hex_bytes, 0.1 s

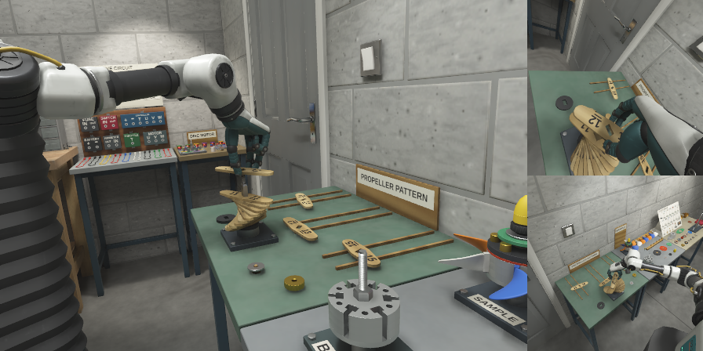R -51 153 755, -2 100 3, 57 -1 82, 32, tips 15 22 124, 24 69 125, 6 68 125, -10 43 56, -22 42 51. Base. Camera 322, -2 22 97, 100 7 0

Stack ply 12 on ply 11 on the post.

7FF7FE845800800800D36800800800800800800800800800800800800800800800800800800
